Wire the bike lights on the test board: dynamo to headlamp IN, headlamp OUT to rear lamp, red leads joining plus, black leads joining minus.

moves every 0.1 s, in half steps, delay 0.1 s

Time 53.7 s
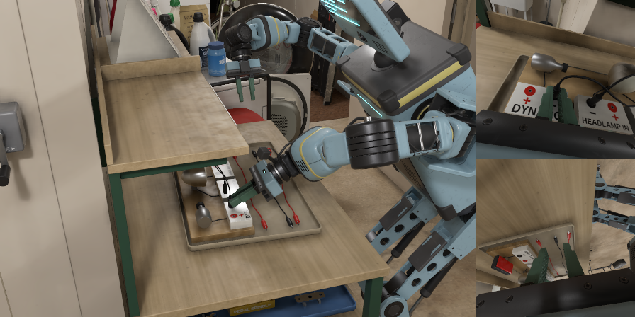C527 R507666676509587451598500519028e564631748 L493687551415550483481500598010e567622499

hold
L502496498500500502518
hold
hold
hold
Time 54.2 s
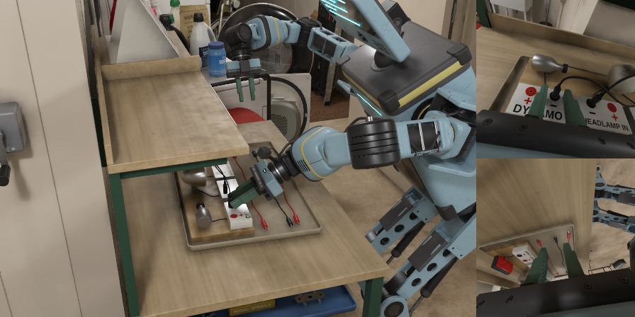C527 R507666675509587451598501519028e563630748 L494687551415550484481500598028e568622498

L504496502500498498500
L514488504502498496500
L528474506507494495500
L545460510513488492500
L548456518520484488500
L539462527522480485500
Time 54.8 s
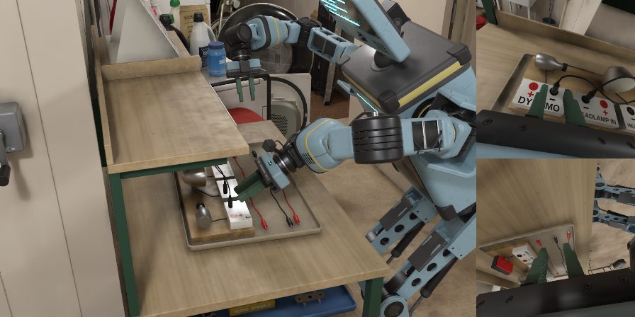C527 R507666675509587451598500519028e563630748 L499681553418554482476495597028e570618498

L524476535522480483500e491474525
L511486542524478483500e482482530
L505492543524478483500e480488530
L500496544525478481500
L496498546524480483500
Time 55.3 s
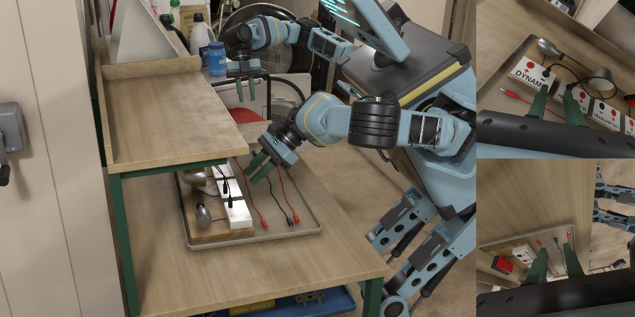C527 R507666675509587451598500519028e563631748 L505675562431570481456480588028e568612503

L496500546526480483500
L496500546526478483500
L496500548524478483500
L496502550524478483500
L496502550524480483500
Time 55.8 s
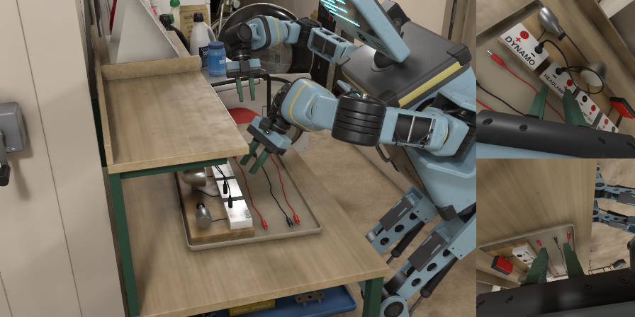C527 R507666675509587451598500519028e563631748 L505675575446583487436469570028e561614511

L494504550524480483500
L493506552526478483500e480512532
L495506552526478483500
L495506554524480483500
L495508554524480483500
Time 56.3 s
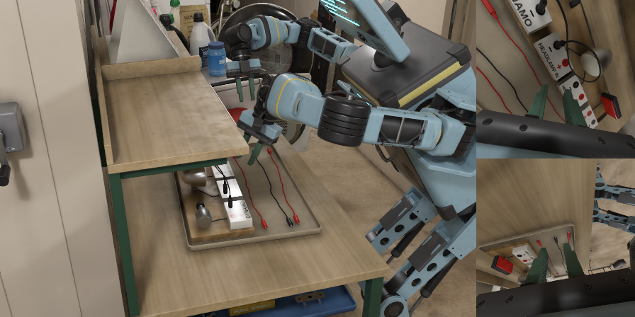C527 R507666675509587451598500519028e563631748 L503676589462592499419467548028e556618519

L493510556524478483500
L493512556526478483500
L493512558526480485500
L493514558524480485500e486520530
L494514560524478483500
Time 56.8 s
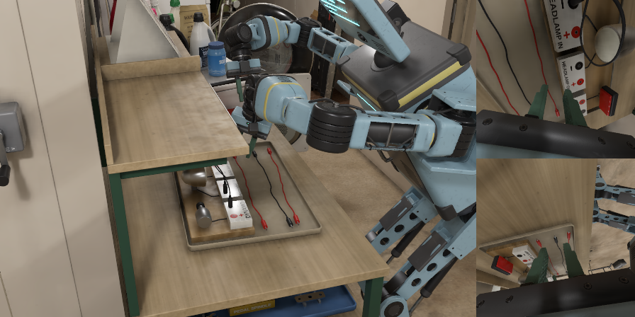C527 R507666675509587451598500519028e563631748 L501679604476596515407473523028e550625527

L492514561524478483500
L492516561526480483500
L492516561526480483500
L490518561524478485500
L490518559524480485500
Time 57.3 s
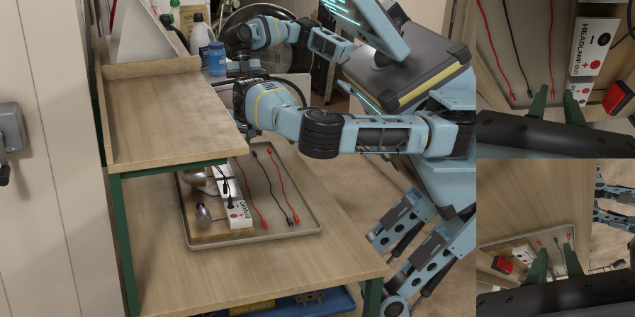C527 R507666675509587451598500519028e564630748 L499683620486593534401486499028e547633536

L493518556524482485500e492528529
L494514546520484488500e495520522
L496508530511488493500
L498504516506494497500
hold
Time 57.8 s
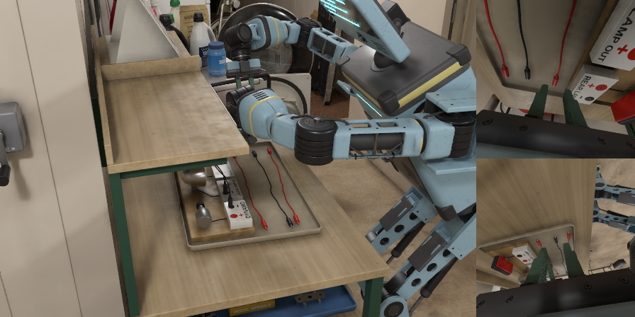C527 R507666675509587451598500519028e563631748 L497687633490587548402499481028e545640543

hold
hold
L499508506500500500496
L498520512
L497538520
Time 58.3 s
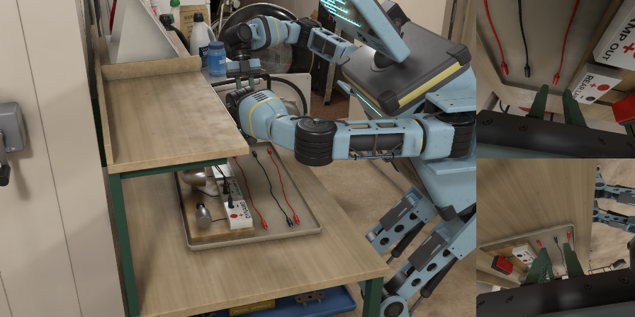C527 R507666675509587451598500519028e563631748 L497688634490587549402500481024e545641543

L495548524
L497546524
L498534518
L496522512
L499514508
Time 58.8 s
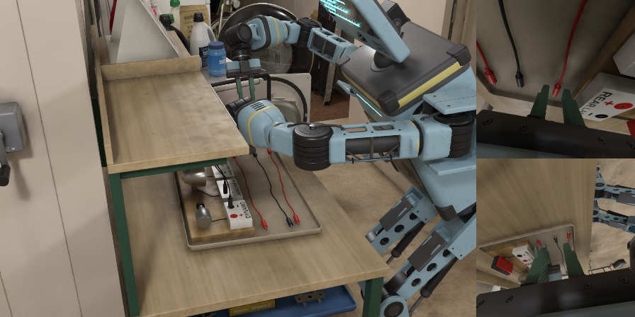C527 R507666675509587451598500519028e563631748 L496698640490587549402500481024e545647549

L499508504
L500504502500500500476
hold
hold
hold
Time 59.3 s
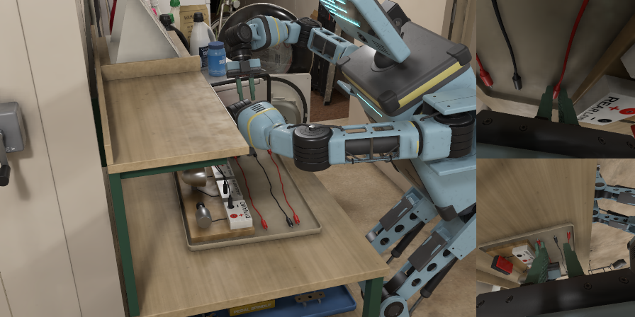C527 R507666675509587451598500519028e563631748 L496700641490586549402500481010e545648550

hold
hold
L500492498498502500500
L499478496496504501500
L498458486491508507500e498462498
L501452474484514512500e499450492
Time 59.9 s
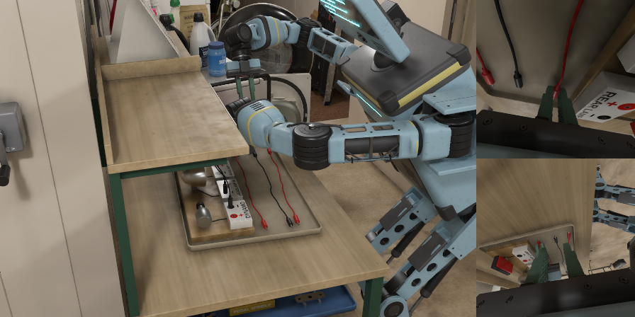C527 R507666675509587451598500519028e563631748 L496698640491587548402499482010e545647551

L501458464478520515500
L499470460476522517500
L499474460476522517500
L501478460476522517500
L499478460473522519500
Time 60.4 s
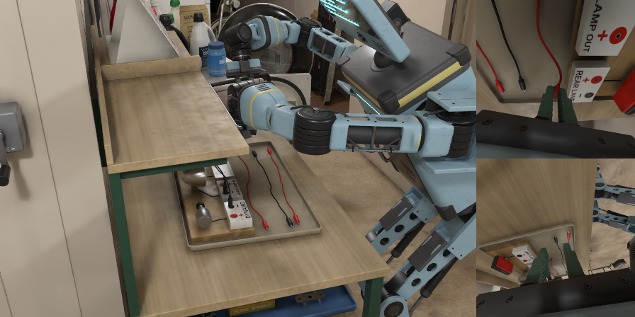C527 R507666675509587451598500519028e563631748 L496688631485593533401484501010e545636548

L499480462473522519500
L501482462476522517500
L501484462476522517500e508464487
L501484462476522517500
L503484464476522517500
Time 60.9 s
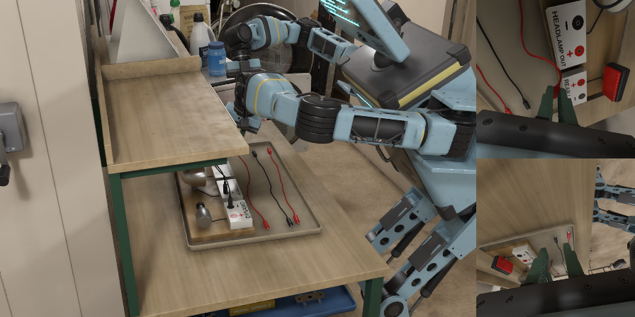C527 R507666675509587451598500519028e563631748 L496682621474595515408471527010e547626545

L503486464476522517500
L503488464475520519500
L503490464475520519500
L503492464474522517500
L503492464474522517500
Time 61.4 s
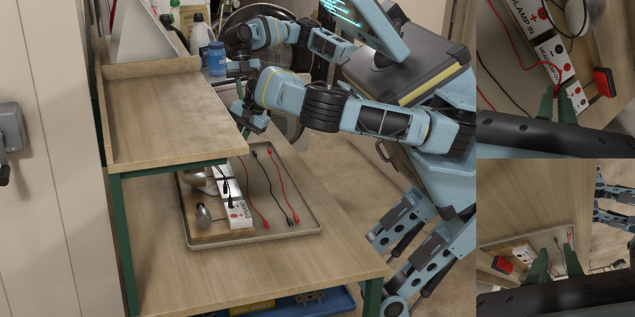C527 R507666675509587451598500519028e563631748 L497679611459591500422465551010e549619541

L505494464476522517500e512472481
L505494464476522517500e514468484
L505496464476522517500
L507498465476522517500
L506500467476522517500
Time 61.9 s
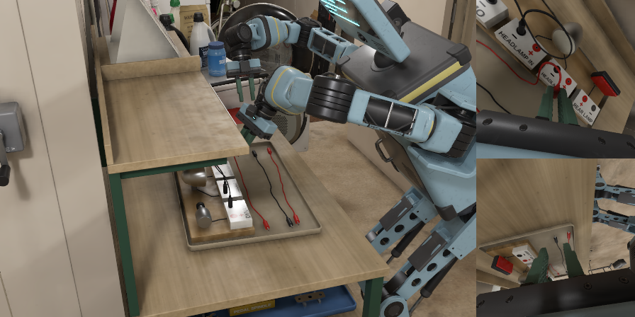C527 R507666675509587451598500519028e563631748 L498677601444582489440469574010e552612536

L506502467476522517500
L507502465476522517500
L507504465476520517500
L507504465475520519500
L508506467475522519500
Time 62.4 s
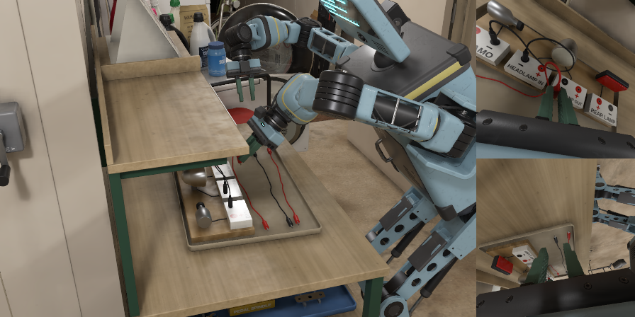C527 R507666675509587451598500519028e563631748 L500677592429569485462480590010e555608532

L508508467476522517500
L508510469478520515500e505504478
L508508473480518514500e502516472
L505506478485514510500e501514476
L502504486491508507500
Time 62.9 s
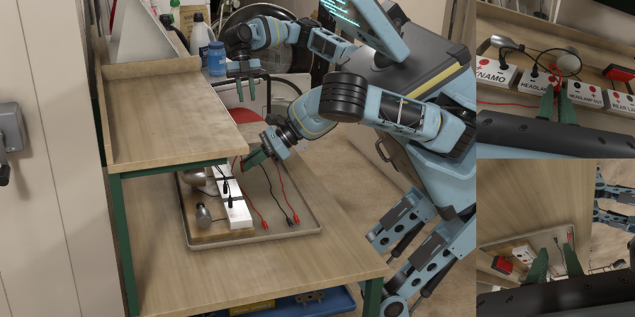C527 R507666675509587451598500519028e563631748 L502679584417553487482496598010e557608526

hold
L502502498
L500502500500500500500
L500500500
L500500500
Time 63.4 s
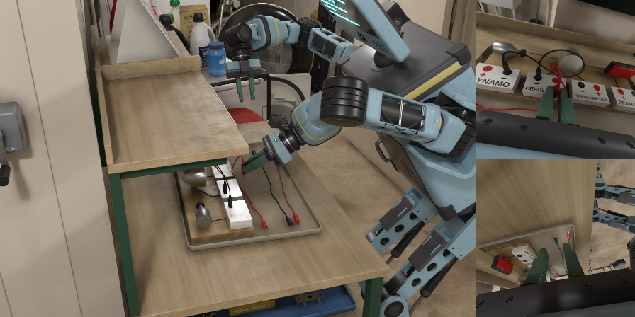C527 R507666675509587451598500519028e563631748 L502680582414550488486500599010e557609525

hold
hold
L494498499
L482494498
L466488496
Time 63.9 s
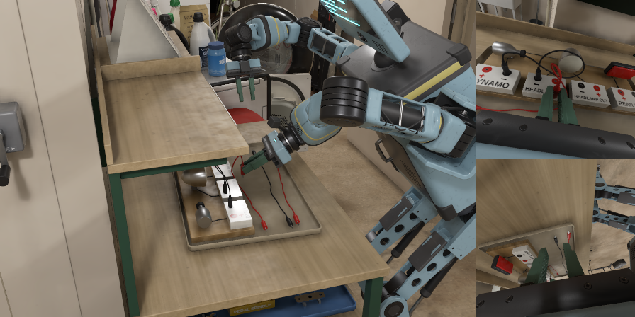C527 R507666675509587451598500519028e563631748 L501679582414550488486500599010e557609525

L452484494
L446490495
L448500495
L464514495
L484524498
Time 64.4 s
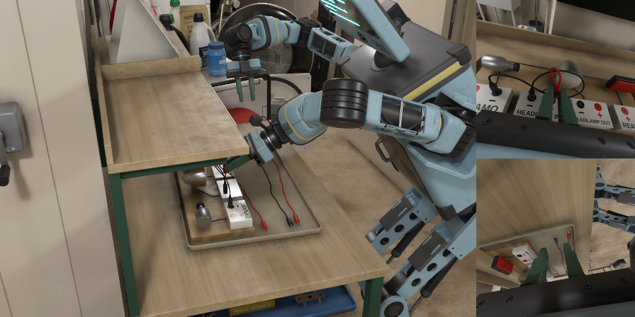C527 R507666675509587451598500519028e563631748 L489678580415550488486500599010e557610524

L498526500
L502520500
L500516500
L500514500
L500512500
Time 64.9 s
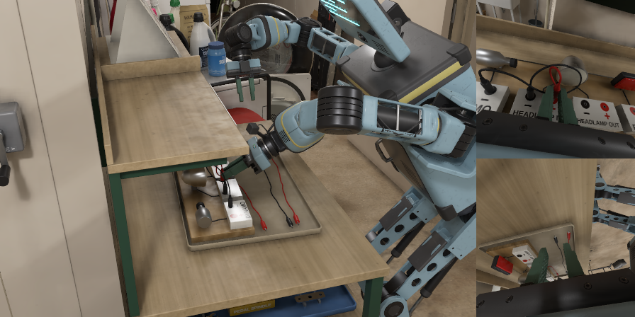C527 R507666675509587451598500519028e563631748 L488683580414550488486500599010e555614524

L500508500
hold
hold
hold
hold
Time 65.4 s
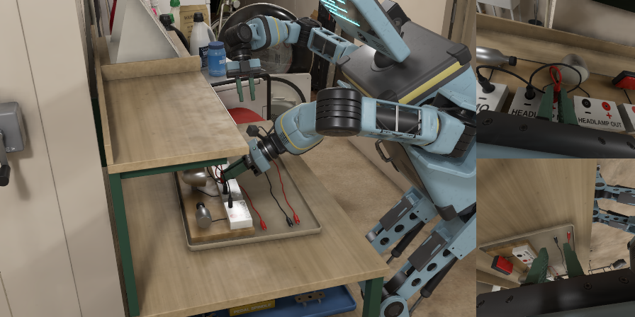C527 R507666675509587451598500519028e563631748 L488684580414550488486500599010e554615525

hold
hold
L502508500
L502512500
L502516498
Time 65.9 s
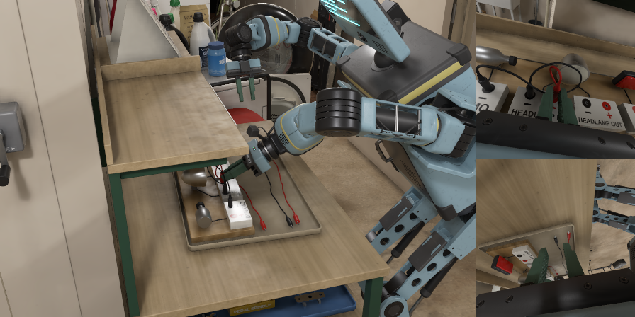C527 R507666675509587451598500519028e563631748 L488685580414550488486500599010e554615525

L502518498501500496500
L502522498e498502504
L502524498501500494500
L502526498
L502528498
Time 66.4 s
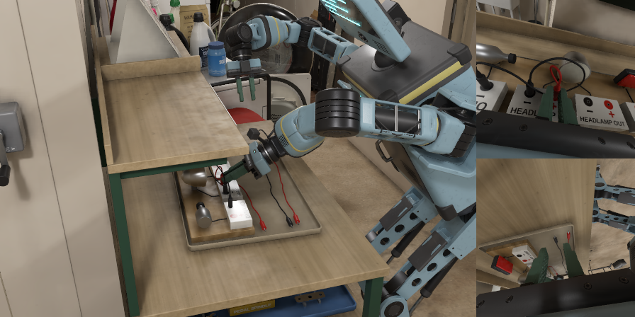C527 R507666676509587451598501519028e563631748 L488686580414549488486499599010e554616525

hold
hold
L502520498
L500512498499500492500
L500506498499500494500
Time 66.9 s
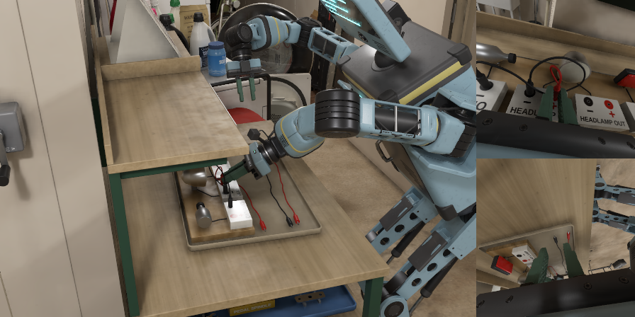C527 R507666676509587451598500519028e563631748 L488687580414549488486499599010e553617525

L500500498500500498500
L502500498500500498500
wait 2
L502502498
L502506498
L502512498501500496500
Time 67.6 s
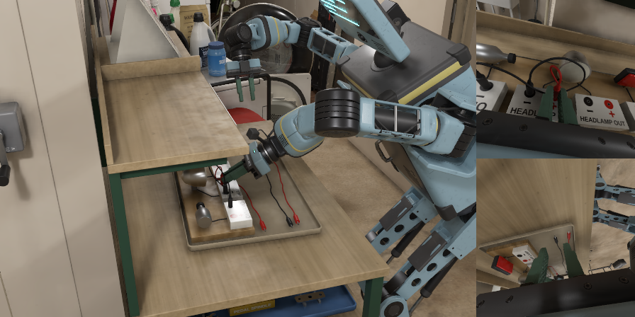C527 R507666676509587451598500519028e563631748 L488687580414550488486500599010e554616525

L502518498
L502524498501500494500
L502530498499500492500
L502534498
L502536498
